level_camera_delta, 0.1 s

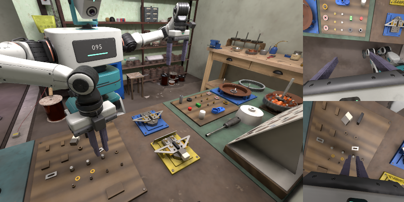R -165 399 327, 0 100 0, 72 0 69, 19. L 154 226 842, 0 100 0, -74 0 -68, 128. Base. Camera 444, 1 52 85, 100 -2 0

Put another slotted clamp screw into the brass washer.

R500512499 L500500500 B500500500
